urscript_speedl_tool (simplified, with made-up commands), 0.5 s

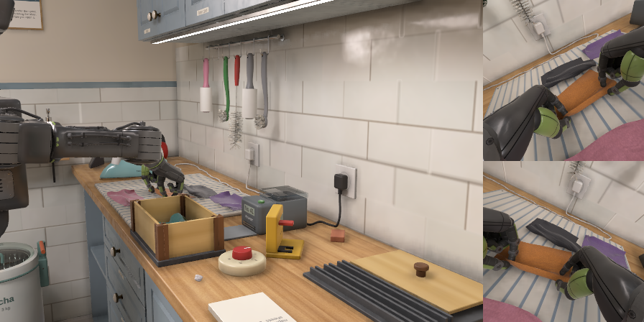R -241 376 1520, -14 96 25, 90 2 44, 1, tips 15 35 124, 16 60 125, 6 43 74, -10 41 66, -21 39 59. L -308 379 1619, 10 96 -26, -90 -2 -43, 0, tips 16 -39 122, 17 -54 123, 7 -44 69, -10 -40 61, -21 -40 55. Base. Camera 406, 0 17 99, 100 1 0

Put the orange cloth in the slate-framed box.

right: speedl(in_tool([0.001, -0.003, -0.001, -0.01, 0.00, 0.00]), a=5)
right: rq_move(254)
right: set_thumb([0.001, 0.013, 0.000])
right: set_index([0.003, -0.018, 0.000])
right: set_middle([0.000, 0.000, 0.000])
right: set_ring([0.000, 0.000, 0.000])
right: set_little([0.000, 0.000, 0.000])
left: speedl(in_tool([0.001, 0.002, 0.001, 0.00, 0.00, 0.00]), a=5)
left: rq_move(255)
left: set_thumb([0.002, -0.007, 0.000])
left: set_index([0.002, 0.006, -0.002])
left: set_middle([0.000, 0.000, -0.009])
left: set_ring([0.000, -0.002, -0.006])
left: set_little([-0.002, -0.002, -0.007])
set_base([0.000, 0.000, 0.000])
